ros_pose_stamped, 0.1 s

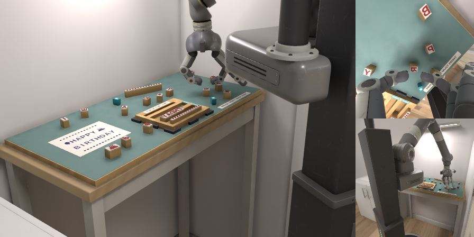R 550 -5 921, -4 -7 -100, -52 -85 8, 25, tips 0 -26 158, 30 122 159, 0 23 160, -30 119 162. Base. Camera -675 661 1387, 84 -38 -39, -42 -91 -1
pose: {position: {x: 0.5495, y: -0.0049, z: 0.9207}, orientation: {x: 0.961, y: -0.272, z: -0.010, w: 0.039}}
gripper: {position: 0.0254}
thumb: {thumb_x: 0.0000, thumb_y: -0.0256, thumb_z: 0.1578}
index: {index_x: 0.0303, index_y: 0.1221, index_z: 0.1594}
middle: {middle_x: 0.0000, middle_y: 0.0230, middle_z: 0.1596}
ring: {ring_x: -0.0303, ring_y: 0.1188, ring_z: 0.1621}
base: {forward: 0.0000, left: 0.0000, turn_left: 0.000}

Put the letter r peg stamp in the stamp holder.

pose: {position: {x: 0.5507, y: -0.0051, z: 0.9115}, orientation: {x: 0.964, y: -0.261, z: -0.009, w: 0.039}}
gripper: {position: 0.0255}
thumb: {thumb_x: 0.0000, thumb_y: -0.0252, thumb_z: 0.1573}
index: {index_x: 0.0303, index_y: 0.1253, index_z: 0.1562}
middle: {middle_x: 0.0000, middle_y: 0.0228, middle_z: 0.1596}
ring: {ring_x: -0.0303, ring_y: 0.1244, ring_z: 0.1565}
